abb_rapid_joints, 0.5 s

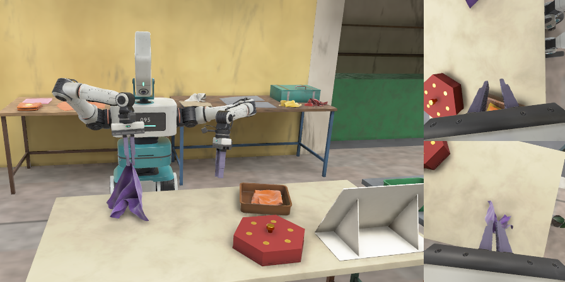R joints 132 23 -114 93 -62 77 57, 493 -84 1034, 21 5 -98, 8 -100 -3, 9. L joints 126 68 -117 113 99 -76 -44, 463 304 945, 25 -11 -96, -97 -6 -25, 32. Torso joints 286. Base. Camera 2008 -117 1606, -93 23 -30, 23 97 4
T_ROB_R: MoveAbsJ [131.9,23.2,-113.6,92.7,-61.7,76.7,56.7], vmax, fine, tool0;
T_ROB_R: g_MoveTo 9.1;
T_ROB_L: MoveAbsJ [125.6,67.7,-116.6,113.3,99.0,-76.2,-44.3], vmax, fine, tool0;
T_ROB_L: g_MoveTo 32.4;
Set_torso [286.3];
Set_base [0.0,0.0,0.0];

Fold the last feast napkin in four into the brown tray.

T_ROB_R: MoveAbsJ [135.5,22.2,-110.1,86.9,-61.3,79.3,54.6], vmax, fine, tool0;
T_ROB_R: g_MoveTo 5.0;
T_ROB_L: MoveAbsJ [124.3,67.2,-119.3,98.1,100.5,-82.2,-65.4], vmax, fine, tool0;
T_ROB_L: g_MoveTo 29.4;
